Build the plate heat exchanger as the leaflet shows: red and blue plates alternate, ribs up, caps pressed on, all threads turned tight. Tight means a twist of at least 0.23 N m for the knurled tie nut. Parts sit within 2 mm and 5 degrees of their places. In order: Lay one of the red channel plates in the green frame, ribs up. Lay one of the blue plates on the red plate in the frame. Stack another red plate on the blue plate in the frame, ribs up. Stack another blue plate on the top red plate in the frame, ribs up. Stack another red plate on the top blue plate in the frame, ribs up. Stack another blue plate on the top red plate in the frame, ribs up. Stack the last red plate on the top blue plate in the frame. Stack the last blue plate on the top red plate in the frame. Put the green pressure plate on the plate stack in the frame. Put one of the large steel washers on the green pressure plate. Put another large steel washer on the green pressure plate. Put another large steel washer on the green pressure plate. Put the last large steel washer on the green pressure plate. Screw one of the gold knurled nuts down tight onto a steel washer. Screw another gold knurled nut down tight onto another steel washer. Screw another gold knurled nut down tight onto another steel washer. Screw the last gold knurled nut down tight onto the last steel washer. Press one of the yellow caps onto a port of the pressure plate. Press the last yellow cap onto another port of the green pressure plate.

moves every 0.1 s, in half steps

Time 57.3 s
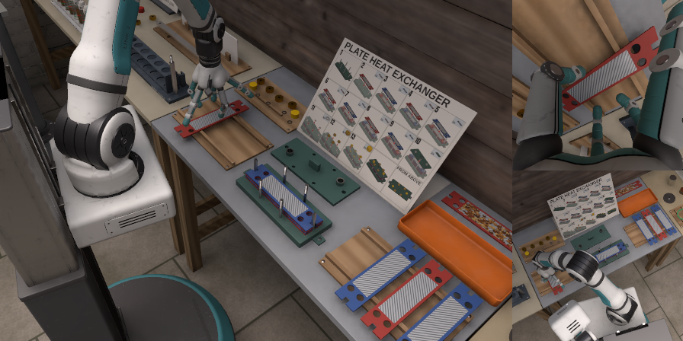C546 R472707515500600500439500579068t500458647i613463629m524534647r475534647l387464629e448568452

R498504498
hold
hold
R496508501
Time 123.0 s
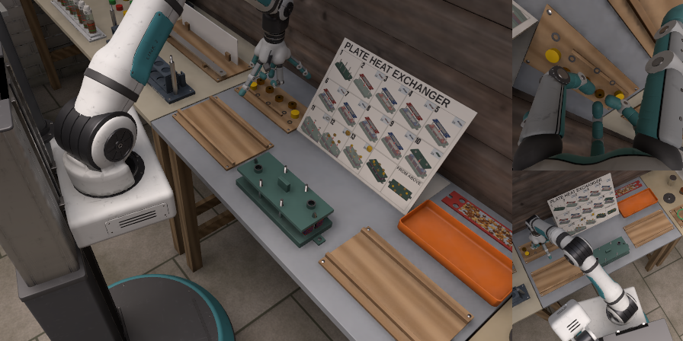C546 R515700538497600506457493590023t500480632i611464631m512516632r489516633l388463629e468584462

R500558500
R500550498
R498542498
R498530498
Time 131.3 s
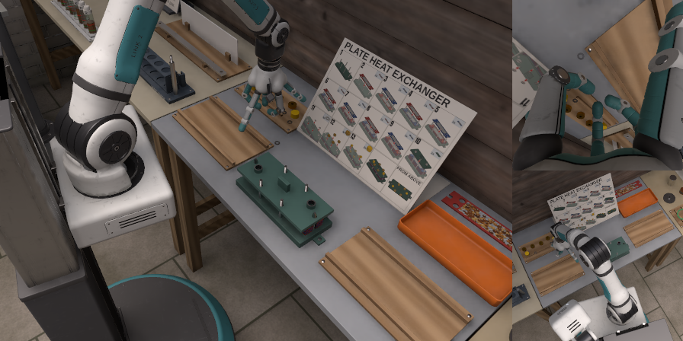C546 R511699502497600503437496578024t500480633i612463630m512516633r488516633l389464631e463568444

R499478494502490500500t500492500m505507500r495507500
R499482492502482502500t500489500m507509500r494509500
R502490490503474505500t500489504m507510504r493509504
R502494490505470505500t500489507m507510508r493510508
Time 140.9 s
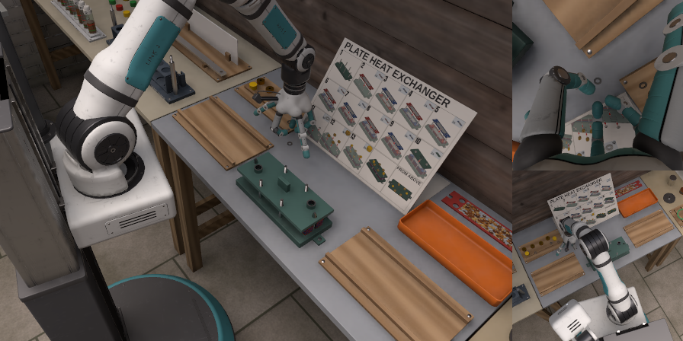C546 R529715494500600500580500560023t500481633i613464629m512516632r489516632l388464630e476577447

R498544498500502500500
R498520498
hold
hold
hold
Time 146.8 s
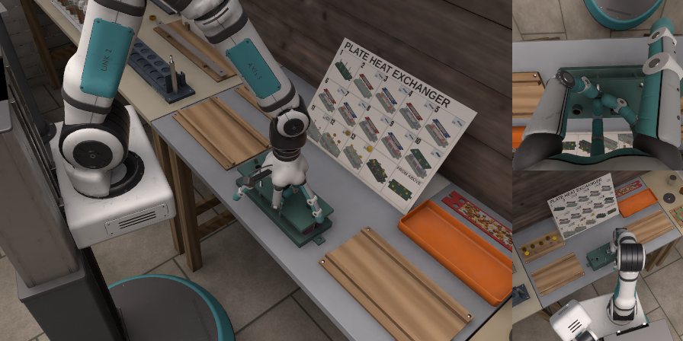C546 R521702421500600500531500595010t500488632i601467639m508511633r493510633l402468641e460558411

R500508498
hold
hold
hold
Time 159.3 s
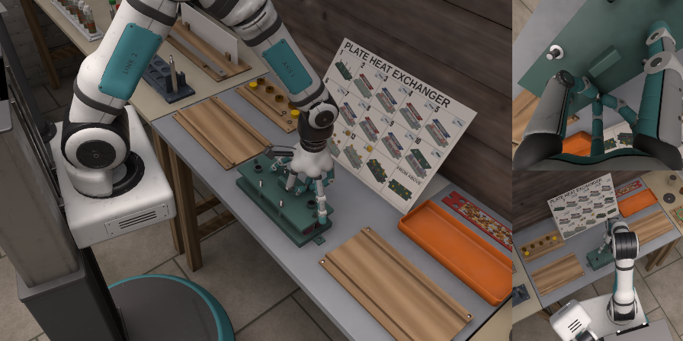C546 R536707433500600500582500557010t500488633i599468640m508511633r492510633l403469641e474565417

Rr499501500
Rt500498500m501501500
Rt500498500m501501500r499502500
Rt500496500m503503500r498503500
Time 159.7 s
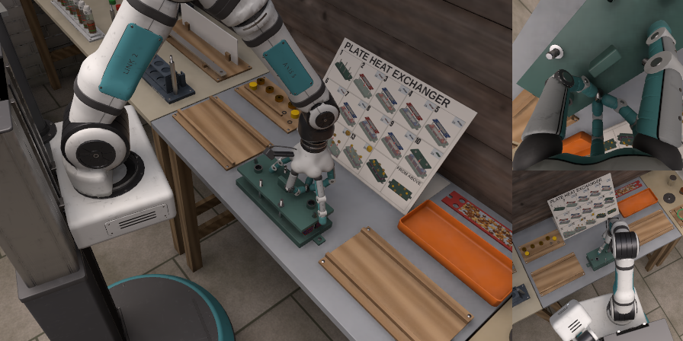C546 R536707433500600501582500557013t500486633i599468640m509512633r492511633l403469641e474565417

Rr498503500
hold
Ri498501501
hold
hold
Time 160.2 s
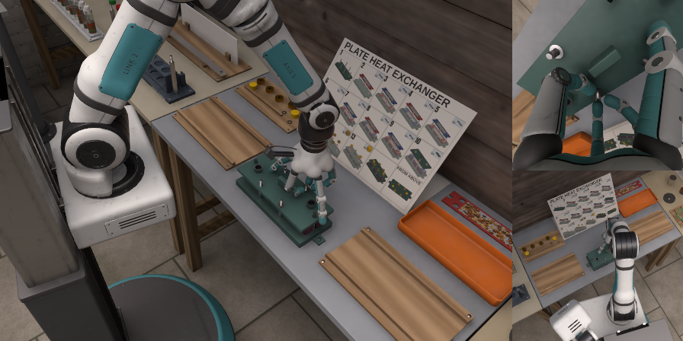C546 R536707433500600501582500557019t500483633i598468640m511515633r490514633l403469641e474565417

R498482500i498501502
R498462500
R496434497t500499500i503499498l496499497
R498412498500500500500i509497493l490497493
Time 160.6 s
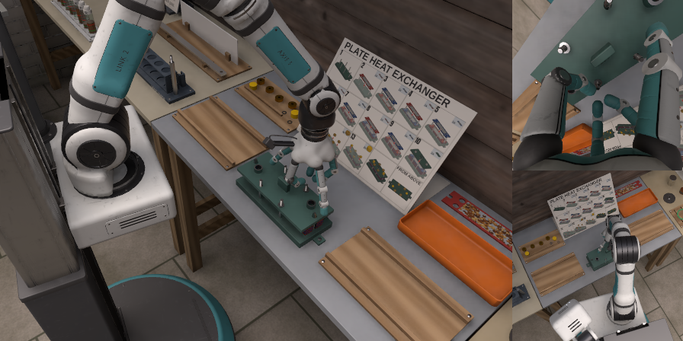C546 R536696433500600500582500557020t500482633i598468641m511515633r490514633l401468640e468562416

R498400500i510497492l488496491
R495400503500496500500i511496491l490496492
R483408515500486498500i508497494l493497494
R473422530502476498500t500499500m501501500r499502500
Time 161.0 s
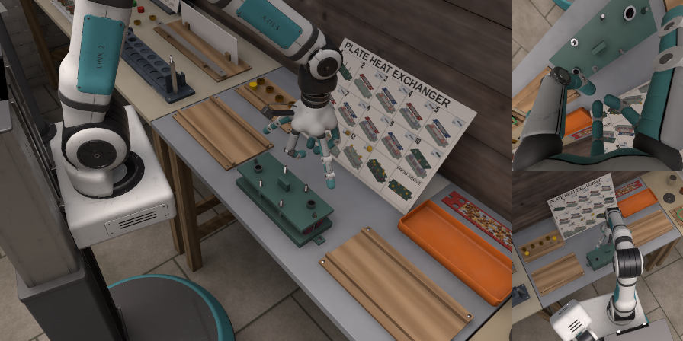C546 R535678435501600500579499561020t500482633i609464632m511515633r490514633l390464632e454556412

R463444540504470499500t500495500i503499497m503504500r497505500l497499498
R460466544505466497500t500492500m505507500r495507500
R460482544505464497500t500489500m506509500r493509500
R462488544505464497500t500489502i504499496m507510502r493509502
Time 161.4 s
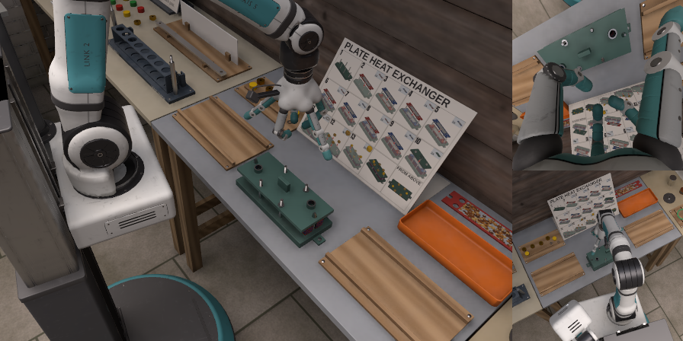C546 R525669446504600504558495581038t500472633i609464633m516522633r484522633l388463630e443553411

R464494547507464497500t500489506i504499496m507510506r493510506l499500499
R465498549506464499500t500490509i504499496m506509509r493510510
R469500550506464499500t500490511i504499496m505507510r493509511
R475500555507466497500i504499496m504506508r495506509
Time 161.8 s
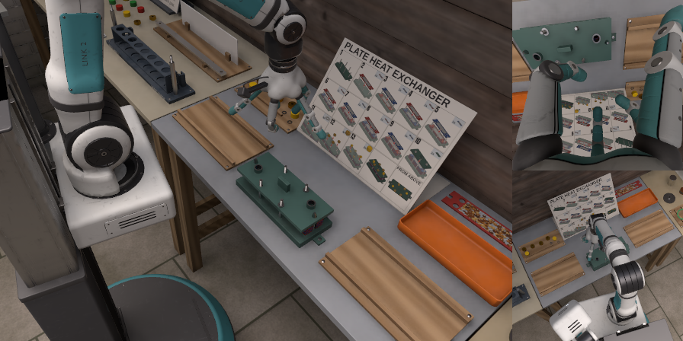C546 R518668457504600509534490594066t500459644i610464632m524532643r476534644l389464631e439553411

R480498559506466499500i504499496m503504505l498499498
R483498562506464499500r499501502
R491498565506464499500
R496500570508464501500l499500499
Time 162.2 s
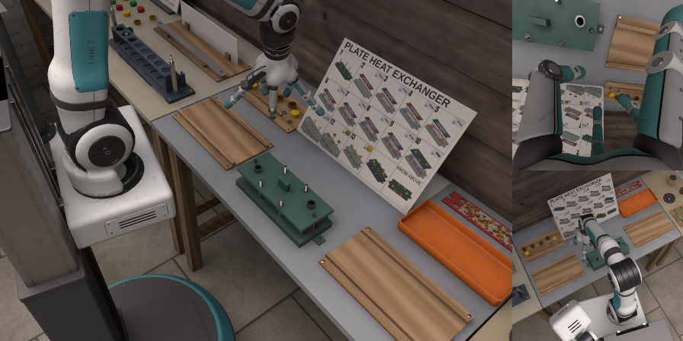C546 R516668472501599514507486599071t500457646i610464632m526536646r474535647l387463629e442553414

R501500575508464501500t500499501
R507498578508466499500
R512498583508466499500
R516498588506464501500
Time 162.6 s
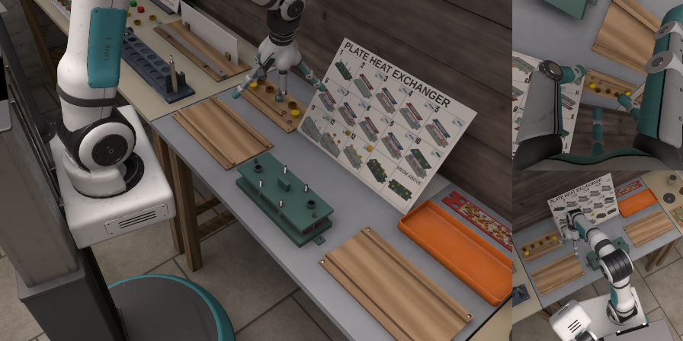C546 R517668491497598518480482596072t500456647i610464632m526536646r474535647l389464631e450556422

R520498588506464501500l498499498
R522498589508466501500
R522500589508466503500
R520506588508464503500l499500499
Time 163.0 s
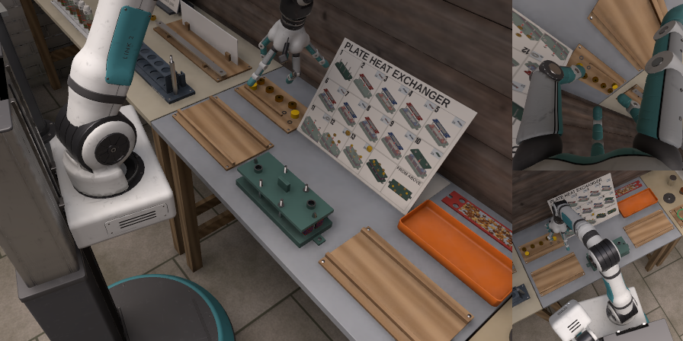C546 R522669512489597520456477587072t500456647i610464632m526536646r474535647l387463629e460563434

R519520582506468503500
R517536570506474501500
R509554542504484501500
R504568515502494500500l498499498
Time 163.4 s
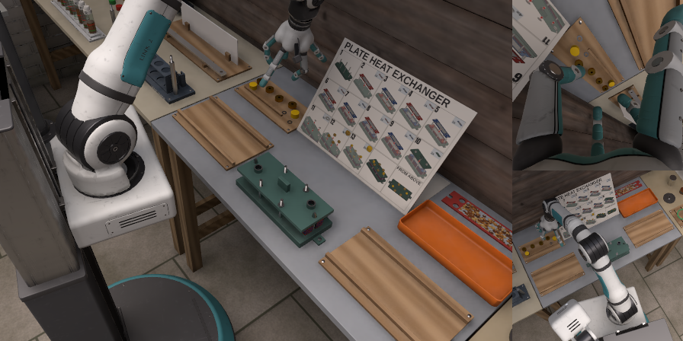C546 R525679525484597520442475577072t500456647i610464632m526536646r474535647l389464631e469573446

R500584500
R499596496
R499600496l499500499
R500592498
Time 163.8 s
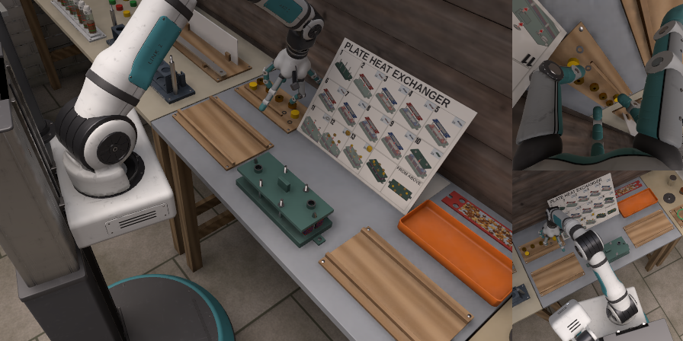C546 R525700525484597520442474577072t500456647i610464632m526536646r474535647l387463629e475580452

R500568498
R499544496
R499520496
hold
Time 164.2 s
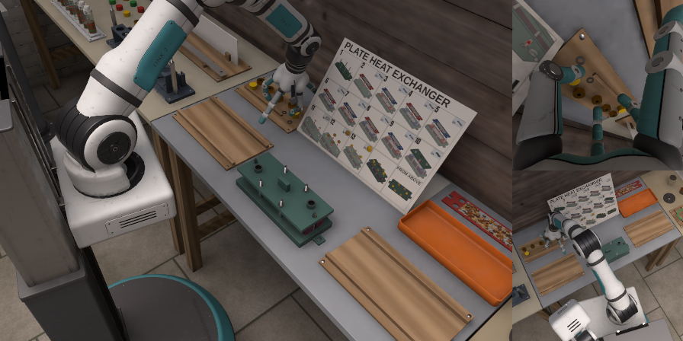C546 R525709525484597520442474577072t500456647i610464632m526536646r474535647l387463629e478586455

hold
R498498498
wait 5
R498508498
R498518500
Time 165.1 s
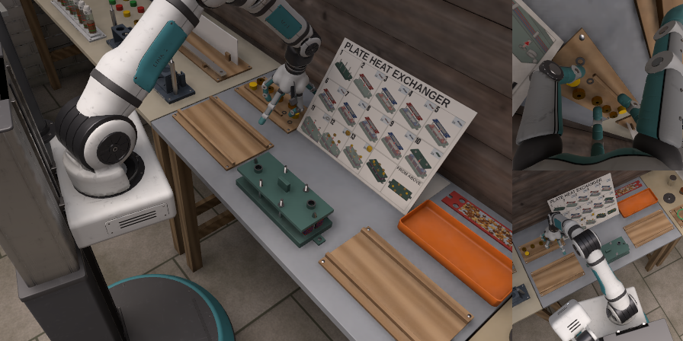C546 R525710525484597520442474577072t500456647i610464632m526536646r474535647l387463629e478586455

R498526500
R498526500
R498518498
R498510498
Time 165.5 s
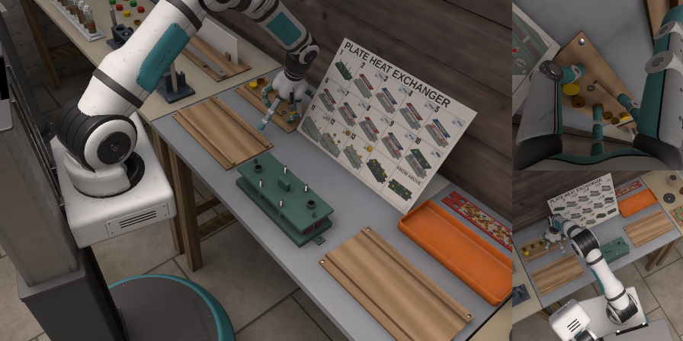C546 R525715525484597520442474577072t500457647i610464632m526536646r474535647l387463629e480589457

R492506499
R486504502t500499500
R475504504
R469502505t500498500
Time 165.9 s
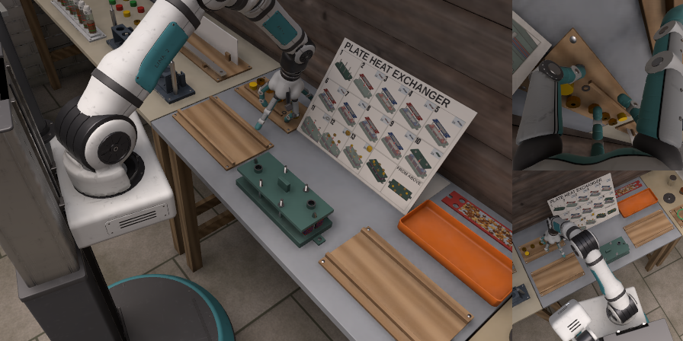C546 R522716526485597520442475577071t500457646i610464632m526536646r474535647l387463629e479588457

R465502504
R467502505t500498501
R473500504t500498501
R482496501
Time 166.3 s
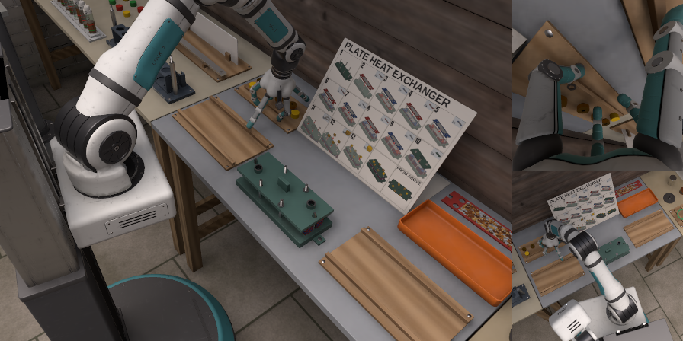C546 R516716528485597520442475577072t500456647i610464632m526536646r474535647l387463629e476586458

R488488498
R494482497t500499500
R498484498t500501500
hold
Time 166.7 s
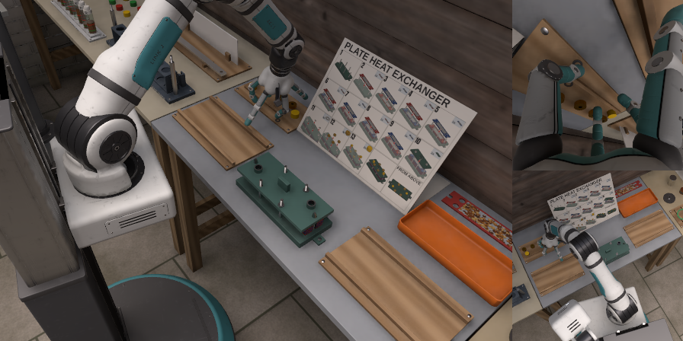C546 R515713528485597520442474577073t500455647i610464632m526536646r474535647l387463629e474585457

hold
hold
R501486496500498498500
R503478494498494498500t500502498i503499497m499498498r501499498
R506480491494488497500t500505494m497495494r503496494
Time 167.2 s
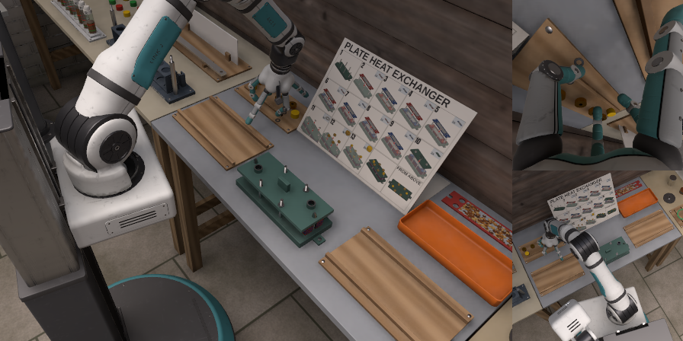C546 R515711527485597520440475576071t500456647i610464632m526535646r474535647l387463629e474584457

R508488489493482495500t500508490m495493490r505493490
R508492487491478490500t500510488m494492489r506492488
R509496483489474490500t500511491m494492492r506492491
R511496484492474488500t500509495m494491495r506492495
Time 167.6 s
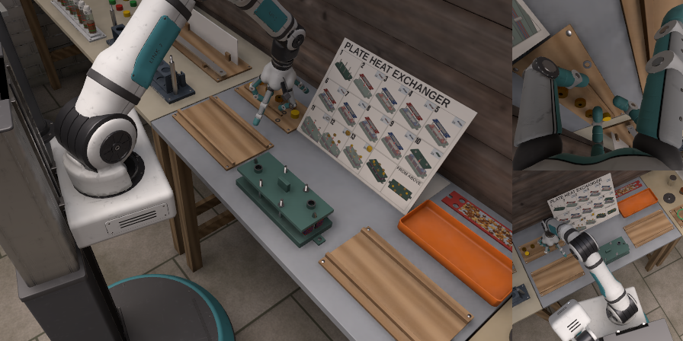C546 R518710525488599511427484567049t500468634i611464631m519526634r481526634l387463629e473584457

R511498484492474488500i502499498m494492498r506491498
R511500484492474488500m496495499r503495499
R511504484492476488500t500503500m497496500r503496500
R509514485494478489500t500505500m497497500r503497500
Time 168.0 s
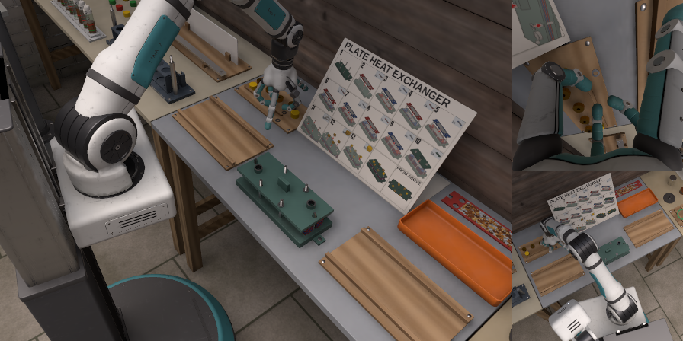C546 R520710521495600503415494552033t500474633i611464631m514519633r486519632l387463629e472584458

R506522487495482491500t500506500m498497500
R504526490497488493500t500502500m499500500r501500500
R501526494t500502499i501500499m499498499r501498499l502501502
R498516498t500501500i502499498m500499500r500499500l501500500
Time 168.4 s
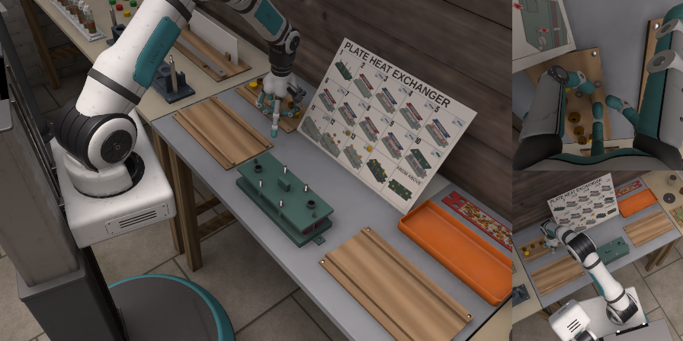C546 R522716519500600500410500543026t500478632i611464631m512517633r488517633l387464629e473586460

Rt500501499m499499499r501499499l501500501
Rt500502499i499500500m499498499r501498499l504501504
Rt500501500i501500499m500500501r500500501l499500499
Rt500501500m499499500r500499500l501500500
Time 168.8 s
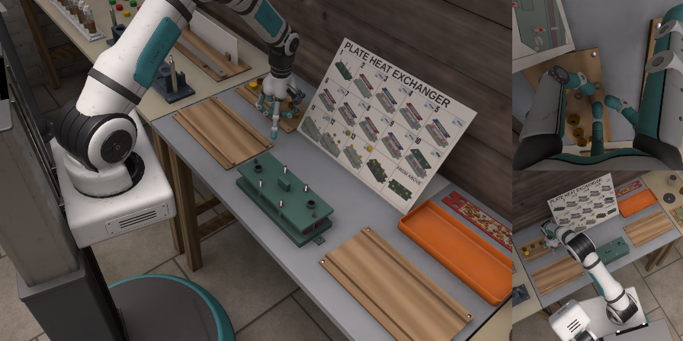C546 R522717520500600500410500543022t500480632i609464632m511515632r489515632l389464631e473586460

Rt500500501m500501501r500501501l498499498
Ri504499496l496499496
Rl496499496
R500500498l497499497
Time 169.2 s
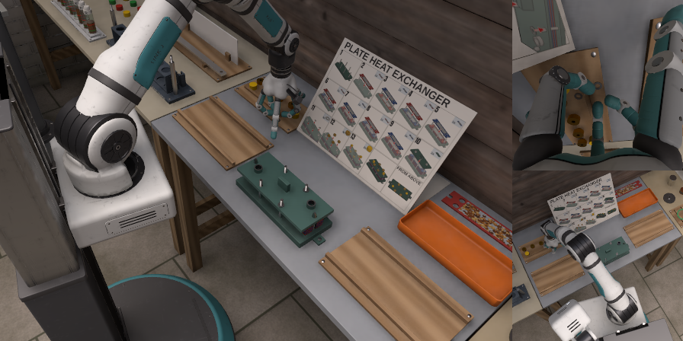C546 R522717520500600500410500544023t500480632i610464632m511516633r489516633l389464631e473586460

R501510496i503499497l498499498
R501522494
R501526496l497499497
R500520498i504499496
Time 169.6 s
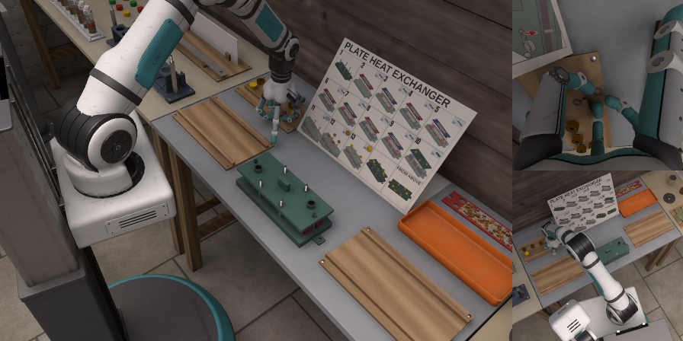C546 R522721519500600500410500544023t500480632i611464631m511516633r489516633l389464631e475589461

R498510498i503499497
hold
Rt500501500i502499498m499498500r501498500
Rt500505500m497496500r503496500
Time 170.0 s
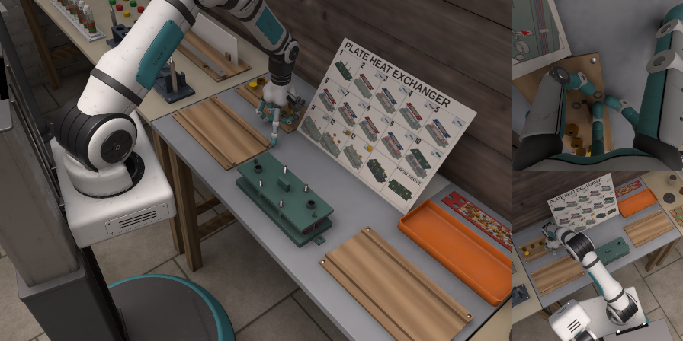C546 R522723519500600500410500544022t500481632i611464631m511515633r489515633l389464631e475589462

hold
Rt500505500m497496500r503496500
Rt500505500m497496500r503496500
Rt500505500m497496500r503496500
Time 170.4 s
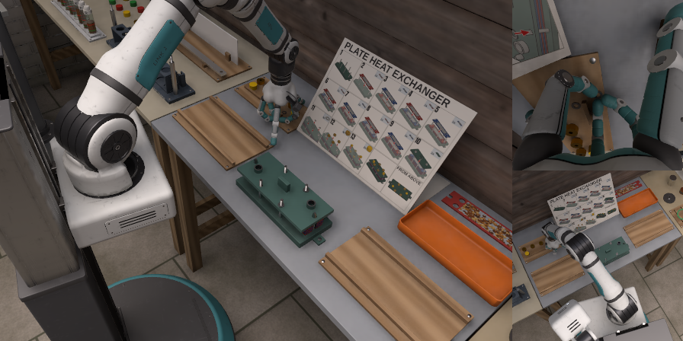C546 R522722519500600500410500544010t500487633i612464630m507511633r493511633l389464631e475589462

Rt500505500m497496500r503496500
Rt500501499m499499499r501499499l498500498
Rt500503497i498500501m498497497r501497497l501500501
Ri496501503l503501503
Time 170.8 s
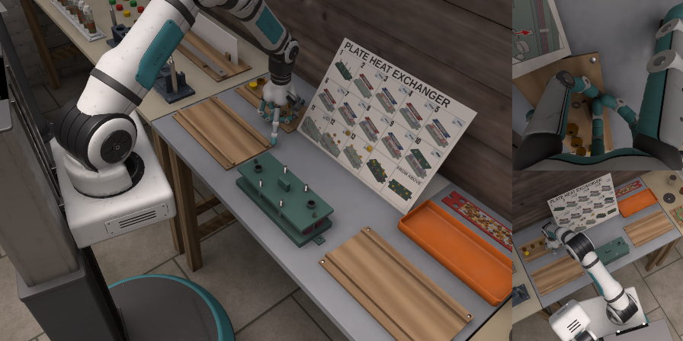C546 R522722519500600500410500544009t500487633i610464632m507510633r492511633l390464632e475589462

Ri495502504l504501503
Ri497501502m499498498r502498498l504501503
hold
Ri499501501l506502504
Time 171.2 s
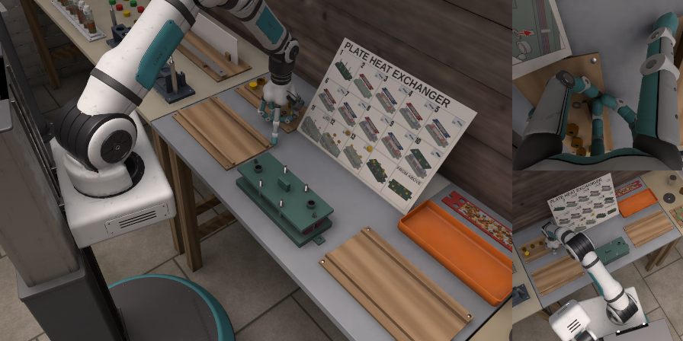C546 R522722519500600500410500543010t500487633i604466637m507510633r492511633l393465634e475589462

hold
R498498498l506502505
R497484495i502500499l506502504
R497464495
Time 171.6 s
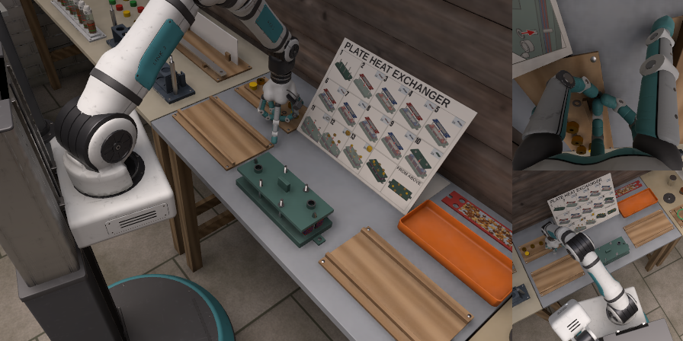C546 R522720519500600500410500543009t500487633i603467638m507510633r492511633l399467639e475588461

R498442498t500502498l502501501
R499428496500502500500l501501501
R497426481500506500500i501500499
R495432467500512500500l501500501
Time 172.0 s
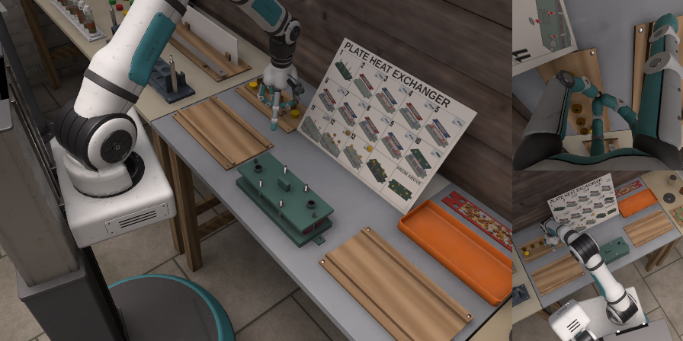C546 R521707518500600501411500545009t500487633i604466637m507510633r492511633l400468639e471580456

R492444452500518500500
R490456439500522500500i498501501
R488466425500528502500t500503498i497501502
R486474414498532502500i496501503
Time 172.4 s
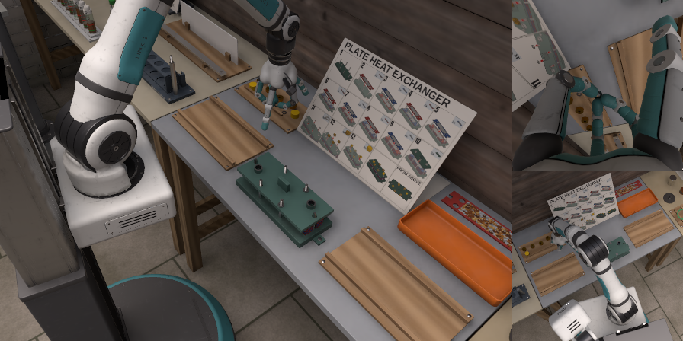C546 R519697503500600501422500563010t500487633i602467638m507510633r492511633l401468640e466570446

R485482408498536500500i495501503l501500500
R485488406500536500500
R486494404500536500500
R484498404498536502500l501501500
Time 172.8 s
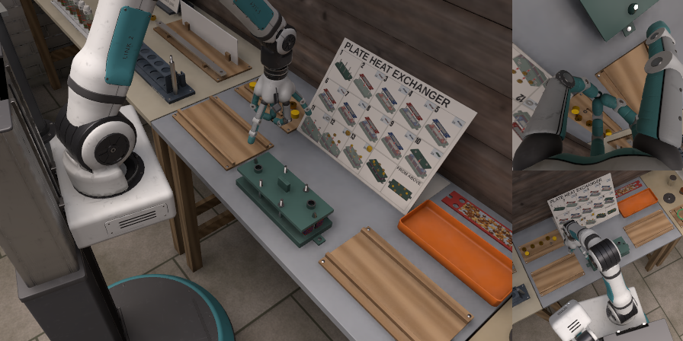C546 R516695482500600501442500582010t500487633i598468640m508510633r492511633l402468640e460563434

R484498404498536502500
R486498404500536500500
R484498404500536500500
R484500404498536500500
